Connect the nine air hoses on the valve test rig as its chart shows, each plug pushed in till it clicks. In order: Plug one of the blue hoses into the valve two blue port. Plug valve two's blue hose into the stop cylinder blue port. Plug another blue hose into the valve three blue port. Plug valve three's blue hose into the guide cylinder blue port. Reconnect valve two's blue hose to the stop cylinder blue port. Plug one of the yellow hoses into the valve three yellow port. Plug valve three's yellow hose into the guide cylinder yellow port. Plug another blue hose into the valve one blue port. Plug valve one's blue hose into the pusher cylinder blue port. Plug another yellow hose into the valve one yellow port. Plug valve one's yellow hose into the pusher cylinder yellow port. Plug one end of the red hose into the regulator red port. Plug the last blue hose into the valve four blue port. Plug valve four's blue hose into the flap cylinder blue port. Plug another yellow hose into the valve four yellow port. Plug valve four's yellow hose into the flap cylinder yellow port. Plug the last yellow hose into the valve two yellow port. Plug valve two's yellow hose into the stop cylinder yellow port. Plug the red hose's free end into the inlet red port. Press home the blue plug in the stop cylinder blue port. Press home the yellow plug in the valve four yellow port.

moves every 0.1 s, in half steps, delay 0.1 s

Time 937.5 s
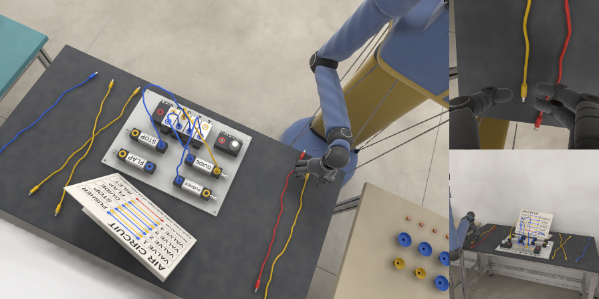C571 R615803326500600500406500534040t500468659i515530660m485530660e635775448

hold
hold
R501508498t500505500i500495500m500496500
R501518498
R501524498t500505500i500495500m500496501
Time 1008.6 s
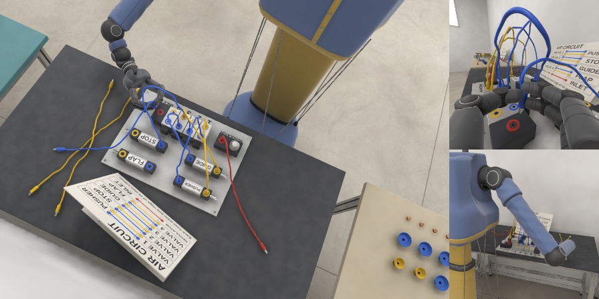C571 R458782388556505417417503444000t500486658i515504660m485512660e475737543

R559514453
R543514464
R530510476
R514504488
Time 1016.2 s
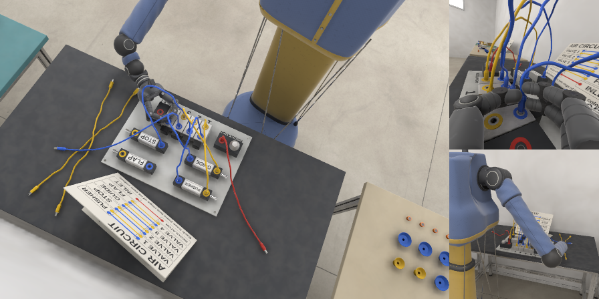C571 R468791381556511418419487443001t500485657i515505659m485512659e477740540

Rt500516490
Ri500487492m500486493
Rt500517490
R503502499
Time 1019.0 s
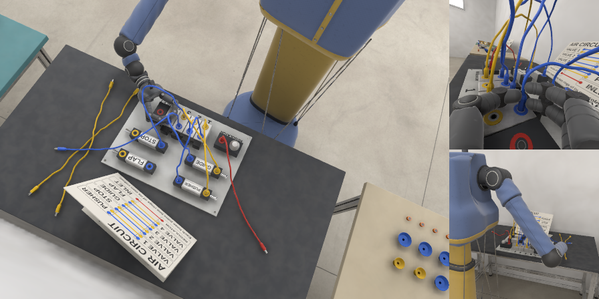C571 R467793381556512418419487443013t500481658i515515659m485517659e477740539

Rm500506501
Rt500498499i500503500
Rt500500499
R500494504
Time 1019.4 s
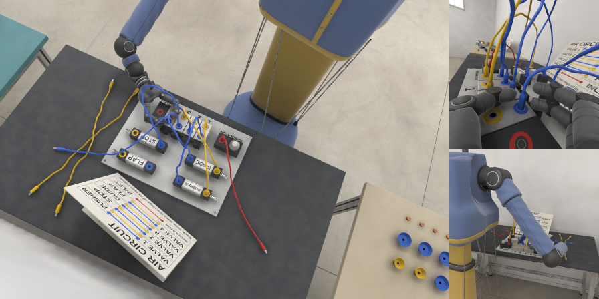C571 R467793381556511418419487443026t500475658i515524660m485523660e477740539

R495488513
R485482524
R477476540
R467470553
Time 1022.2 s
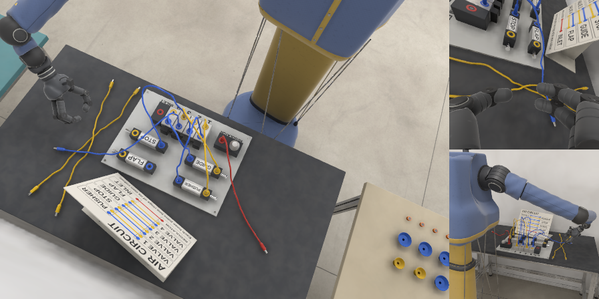C571 R381787380540580455465467412040t500468658i515530660m485530660e421688495

R465508466524488532500e482470419
R465510464525488532500e486466416
R465510464525488532500e491474409
R467510464526488531500
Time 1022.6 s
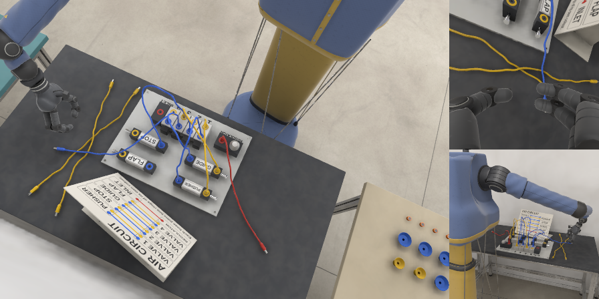C571 R372790373525593472479477405040t500468658i515530660m485530660e417681479

R470512463526488531500
R471516462527488529500
R473520456529486530500
R473524450526488526500
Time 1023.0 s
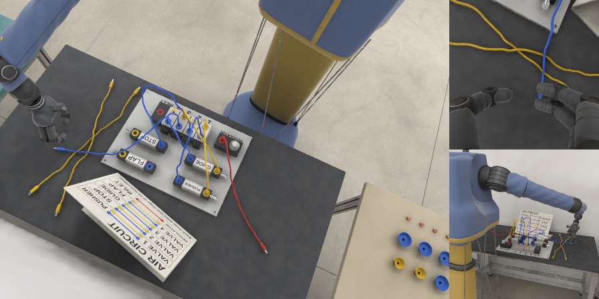C571 R363794366508599492491492401040t500468658i515530660m485530660e418679459

R481532442518492519500
R491538444
R506536455
R517526470501500503500
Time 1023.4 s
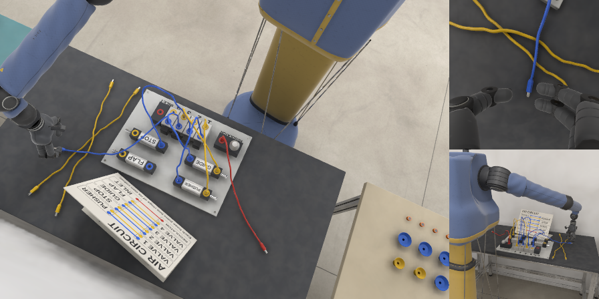C571 R359801356500600500495500400040t500468658i515530660m485530660e424680437

R520514484
hold
R506498500
hold
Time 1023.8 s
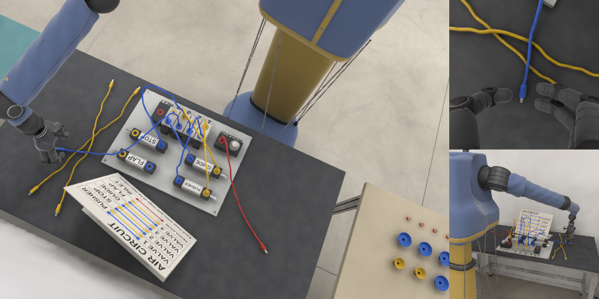C571 R361803354500600500495500400040t500468658i515530660m485530660e426682434

R504500500t500506500i500496500m500496500
R506506500499506502500m500495500
R508514501499510502500t500505500i500496500m500495500
R507518503500514500500t500503500i500496500m500495500
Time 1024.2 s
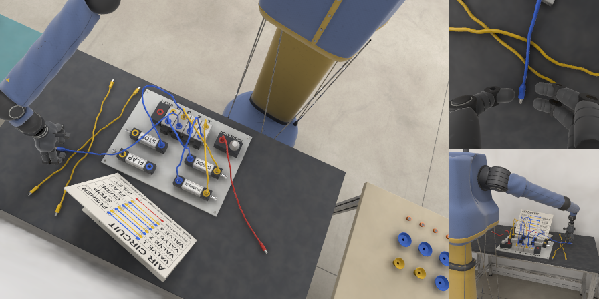C571 R361805353499600500492500400030t500474658i515527660m485526660e426683435

R508518501500512500500i500496500
R506518500499508502500t500502500
R506516502t500500499i500499500m500498499
R503512503t500501500i500499500m500499500
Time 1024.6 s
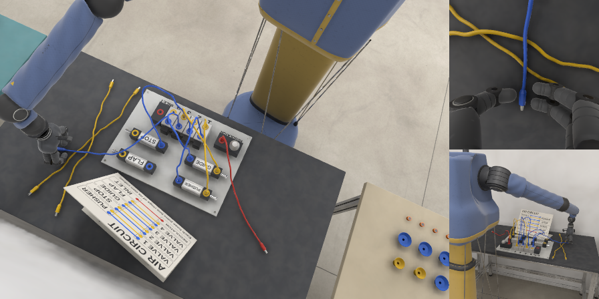C571 R362810353499600500486500401025t500476658i515523660m485523660e428686433

R504508502500500500500t500501499i500498499m500498499
R504504502t500499500i500500501m500500501
R506500500t500500501i500500501
R506498502t500500501m500501501
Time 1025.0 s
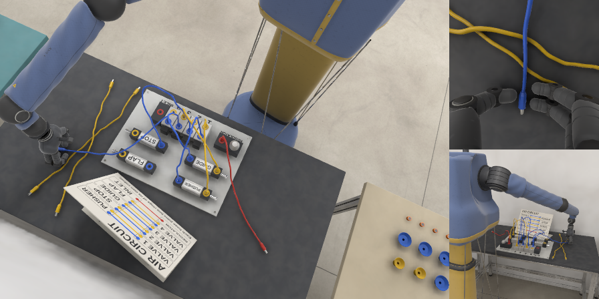C571 R361811353499600500486500401024t500476658i515522659m485521660e429686432

Rt500505501i500496501m500496501
Rm500495500
Rt500505500i500495500m500495500
R506500502t500503500i500495500m500495500
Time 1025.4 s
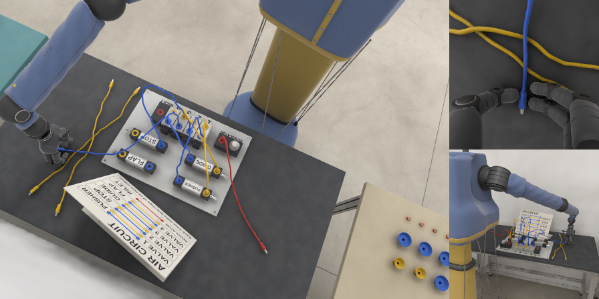C571 R361811353499600500486500401015t500480658i515519660m485517660e429686431

Rt500503500i500495500m500495500
Rt500503500i500495500m500495500
Rt500498500i500495500m500501500
Ri500495500
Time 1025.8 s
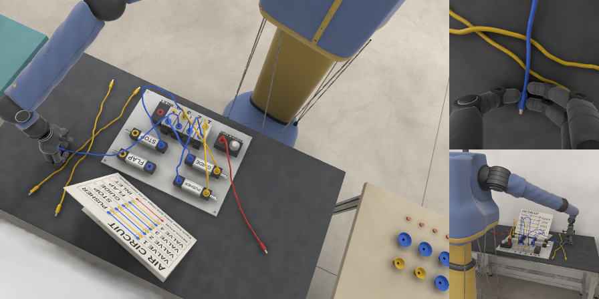C571 R361811353499600500486500401009t500482658i515514660m485514660e429686431

Ri500495500
Ri500495500
Ri500496501
Ri500496500
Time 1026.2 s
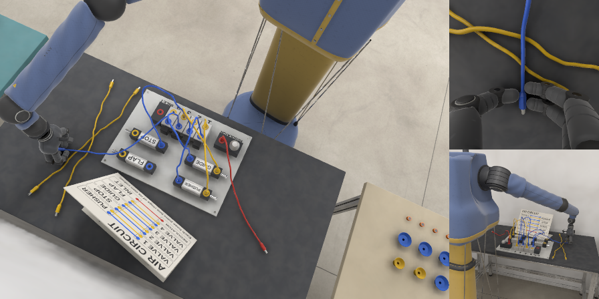C571 R361811353499600500486500401010t500480658i515509660m485516660e429686431

Ri500495500
Ri500495500
Rt500502500i500501500
Rt500505499i500499499m500497499
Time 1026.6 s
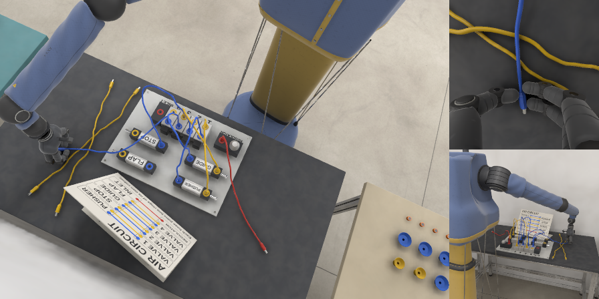C571 R361811353499600500486500401009t500479658i515506660m485516660e429686431

Rt500508497i500496498m500495498
Rt500509496i500494497m500493497
hold
Ri500494497
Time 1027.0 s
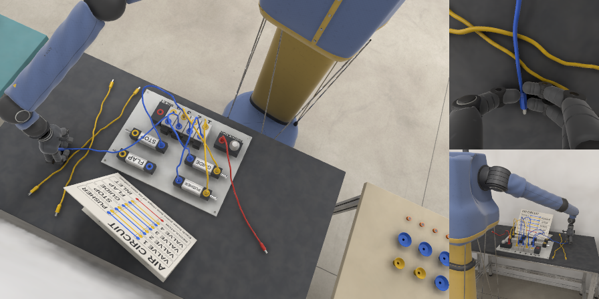C571 R361812353499600500486500401006t500482658i515506659m485515659e429686431

hold
hold
hold
hold
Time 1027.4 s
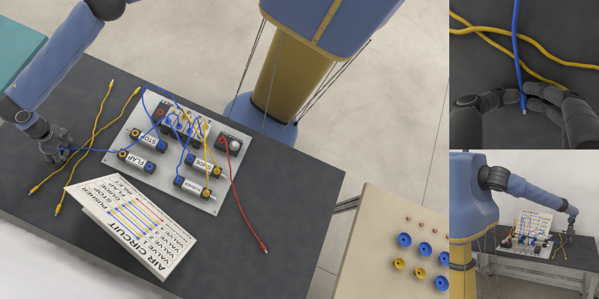C571 R361812353499600500486500401006t500483658i515506659m485515659e429686432

hold
R506494502
R506488502t500512494i500490495m500490495
R506480502t500514492i500488493m500488494
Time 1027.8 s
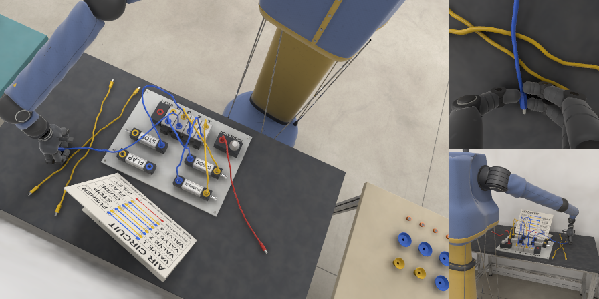C571 R362811353499600500486500401005t500483657i515506660m485515659e428686432

R506472500t500512494i500490494m500489495
R509456495
R515444485499502502500
R525438482493510506500t500512494i500489494m500488495
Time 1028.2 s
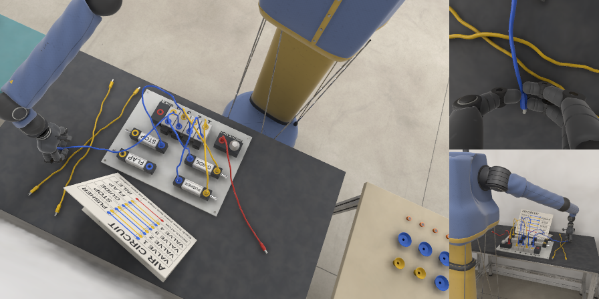C571 R363803352498600500485499401004t500484657i515506660m485515660e426683436

R530440485487518510500t500514492i500487492m500486493
R535438489479522513500t500516491i500486491m500485492e479516602
R544430484470520514500t500517491i500486491m500485492
R551430487467518510500
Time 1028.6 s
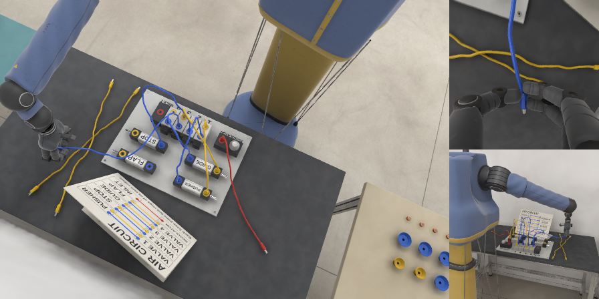C571 R369791348488598487472484405003t500485657i515506660m485515660e420684458

R555430484465516505500m500484492
R555436482464514498500i500485491
R555438484462514493500
R554442486462512486500
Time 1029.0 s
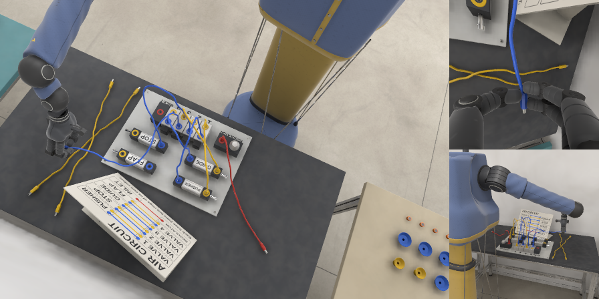C571 R380777344484592465462462416003t500485657i515506661m485515660e419685479

R556444487464510483500
R556448487465510479500
R556450487467510475500
R555452488470506472500
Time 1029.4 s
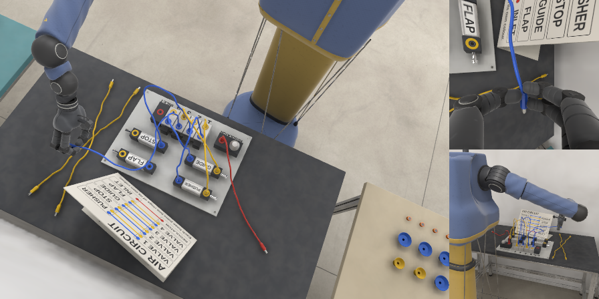C571 R391767340492583446450449430003t500485657i515506661m485515660e420687494

R556454487471504470500
R553458488475502468500e509508536
R555462488475500466500e507506529
R553464488478496465500
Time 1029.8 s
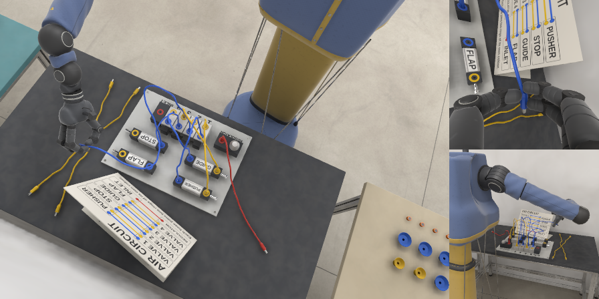C571 R403758337507573432437450440003t500485657i515506661m485515660e422688502

R552470489481494464500
R550472489483492463500
R550476489485490463500
R548480490487486464500
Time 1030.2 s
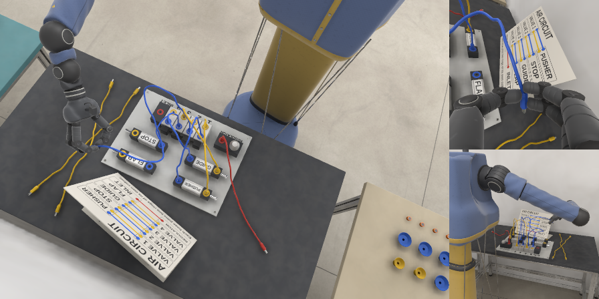C571 R414752335527560425428460443003t500485657i515506661m485515660e423691504

R547486492490484463500
R547488492491482464500
R545490491493480465500
R543494490495480465500
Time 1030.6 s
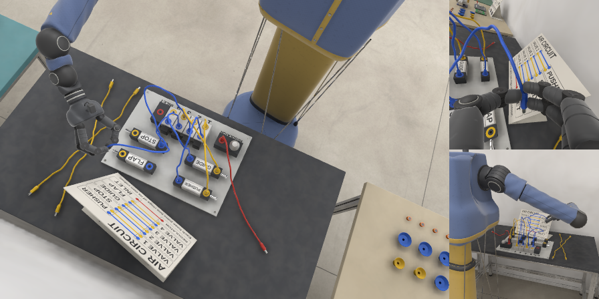C571 R424749333549546426427475436003t500485657i515506661m485515660e425696498

R542498492495478465500
R542504492499476467500
R542508494501476468500
R540510493502476468500
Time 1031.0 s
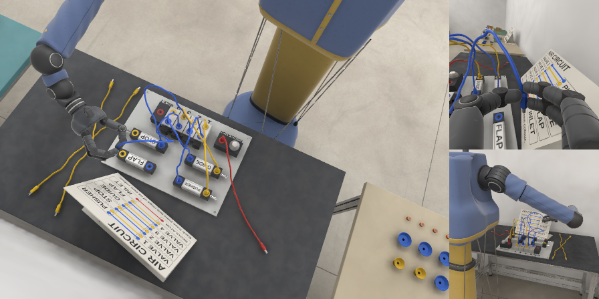C571 R432750331569531435434491425003t500485657i515506661m485515660e425700485

R542514494504474469500e493484397
R542520492506474470500e491470383
R542528494507474473500
R545542497506476474500e501462364
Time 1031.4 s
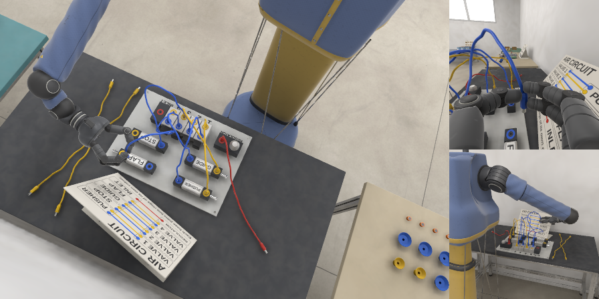C571 R440754330585516449448506415003t500485657i515506661m485515660e425697465

R546554498506480481500e504462378
R546572504505486489500e512480410
R544590508e523510436
R537594511
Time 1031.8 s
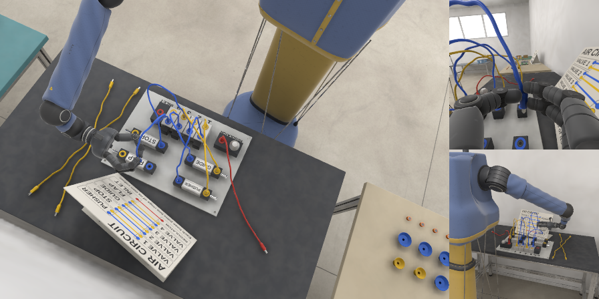C571 R449769331591508458458513410003t500485657i515506661m485515660e427695448

R527582509
R517564505
R513548505
R509526504
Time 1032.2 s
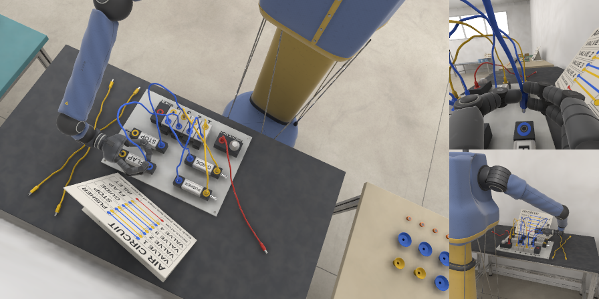C571 R452784332591508459458513410003t500485657i515506661m485515660e431699441

R507510503
hold
hold
hold
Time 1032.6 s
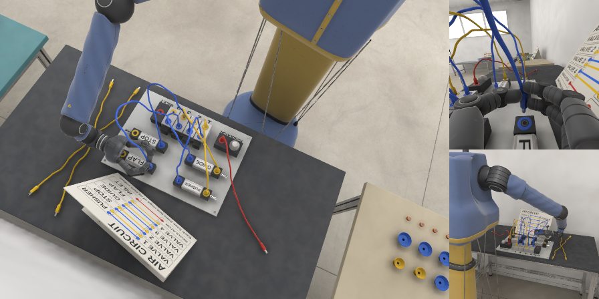C571 R452785332591508459458513410003t500485657i515506661m485515660e432700441

hold
hold
R506496500
hold
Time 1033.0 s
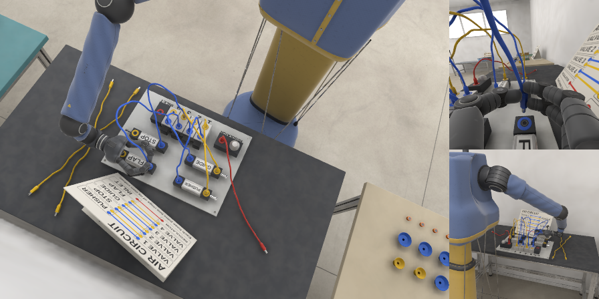C571 R452785332591508459458513410003t500485657i515506661m485515660e432700441

hold
hold
hold
hold
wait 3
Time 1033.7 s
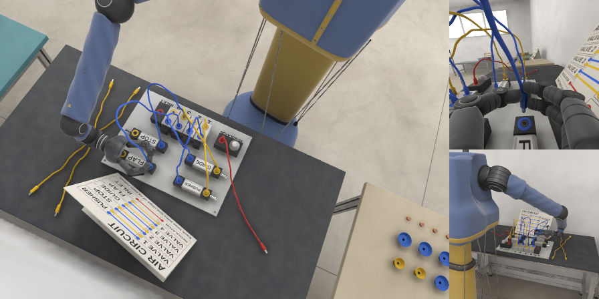C571 R452785332591508459458513410003t500485657i515506661m485515660e432700441

hold
hold
hold
hold
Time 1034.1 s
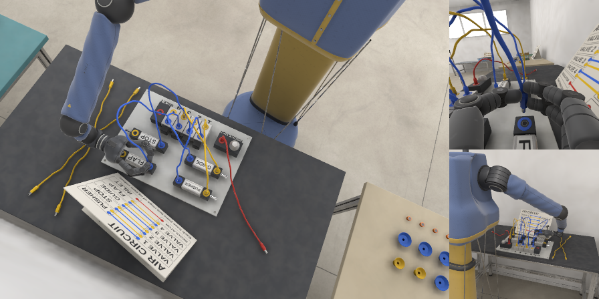C571 R452785332591508459458513410003t500485657i515506661m485515660e432700441

hold
hold
hold
hold
hold
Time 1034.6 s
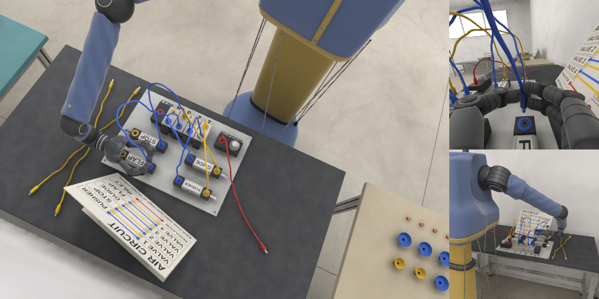C571 R452785332591508459458513410003t500485657i515506661m485515660e432700441

hold
hold
hold
hold
hold
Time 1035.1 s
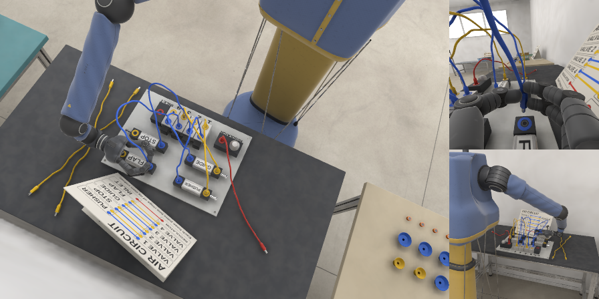C571 R452785332591508459458513410003t500485657i515506661m485515660e432700441

hold
hold
hold
hold
hold
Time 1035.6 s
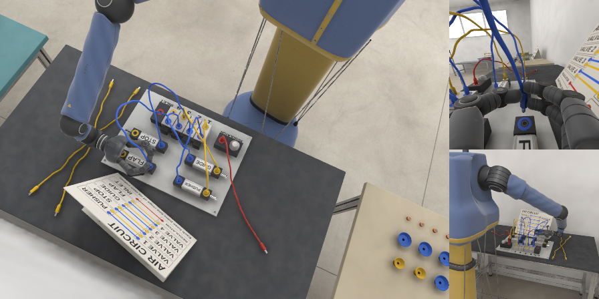C571 R452785332591508459458513410003t500485657i515506661m485515660e432700441

hold
hold
hold
hold
hold
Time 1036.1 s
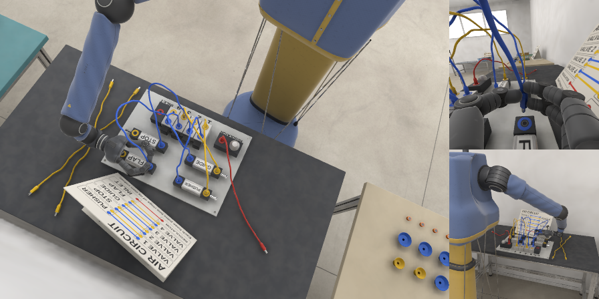C571 R452785332591508459458513410003t500486657i515506661m485515660e432700441

hold
hold
hold
hold
hold
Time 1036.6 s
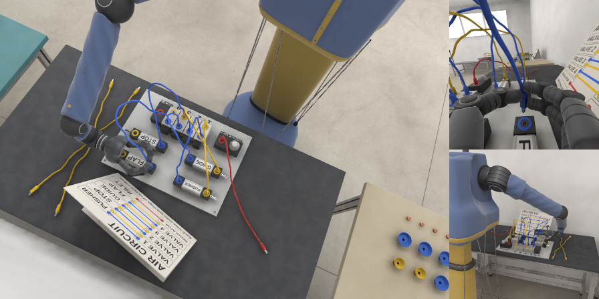C571 R452785332591508459458513410002t500486657i515506661m485515660e432700441

hold
hold
hold
hold
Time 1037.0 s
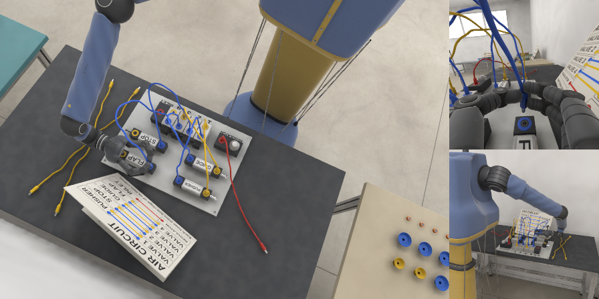C571 R452785332591508459458513410002t500486657i515506662m485515661e432700441

hold
hold
hold
hold
hold
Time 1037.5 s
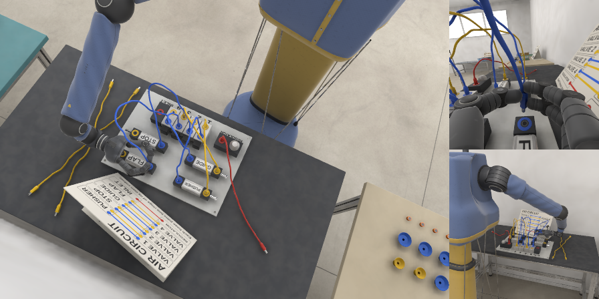C571 R452785332591508459458513410002t500486657i515506662m485515661e432700441

hold
hold
hold
hold
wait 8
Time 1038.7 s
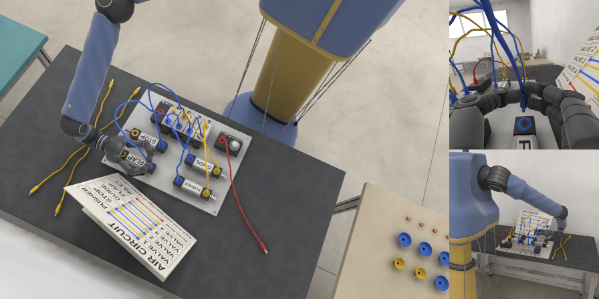C571 R452785332591508459458513410002t500486657i515506662m485515661e432700441

R503500503496500505500
R502502505491502511500
R501504507490502513500
R499504508490500513500
R500506506488500512500
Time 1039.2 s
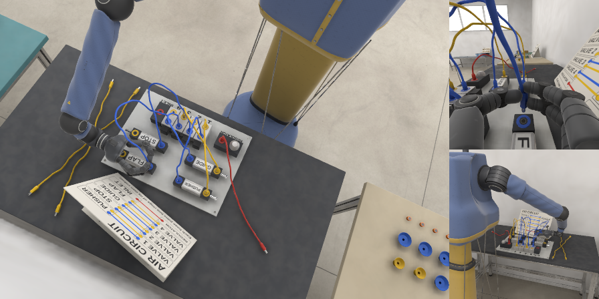C571 R452787333590512458457505410002t500486657i515507662m485515661e430700445

R500506506488500512500
R502508505
R503510503498502504500
R504512502
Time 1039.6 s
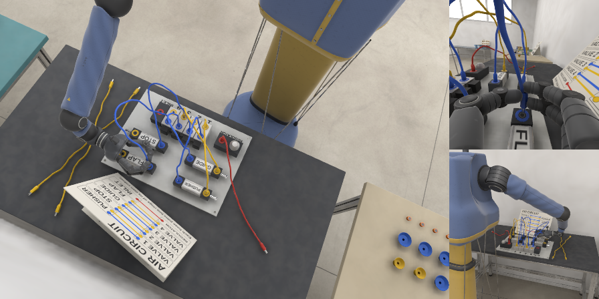C571 R451789333589515457457497410003t500486657i515507662m485515661e430701448

R504510502
R504508500
R504510500
R506514500
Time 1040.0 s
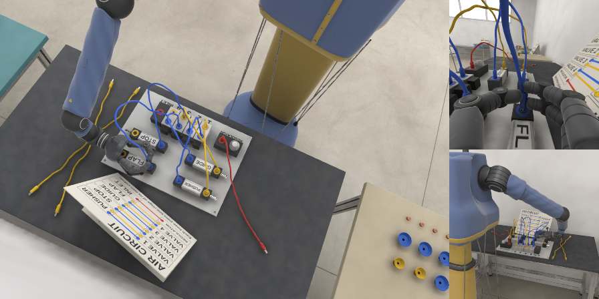C571 R451791334589516457456497410002t500486657i515507662m485514660e431702446

R506516500
R506516500
R506520502
hold
